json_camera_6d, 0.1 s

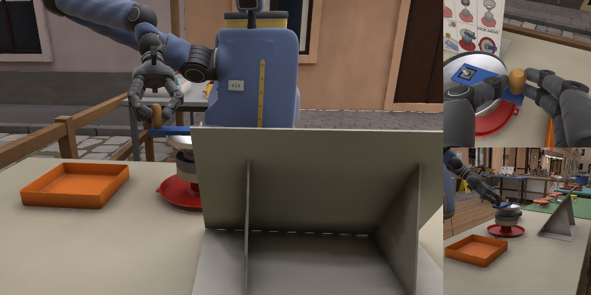R -159 -84 794, 17 80 -58, -98 7 -18, 19, tips 0 -22 176, 15 19 177, -15 20 177. Base. Camera 1185, 0 -95 -32
{"arm": {"position": [-0.159, -0.084, 0.794], "rotation": [0.104, -0.597, -0.795, -0.980, 0.073, -0.183], "gripper": 0.019, "thumb": [0.000, -0.022, 0.176], "index": [0.015, 0.019, 0.177], "middle": [-0.015, 0.020, 0.177]}, "base": [0.000, 0.000, 0.000]}

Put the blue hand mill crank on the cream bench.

{"arm": {"position": [-0.161, -0.089, 0.792], "rotation": [0.103, -0.597, -0.795, -0.981, 0.073, -0.182], "gripper": 0.003, "thumb": [0.000, 0.003, 0.164], "index": [0.015, 0.002, 0.170], "middle": [-0.015, 0.002, 0.170]}, "base": [0.000, 0.000, 0.000]}
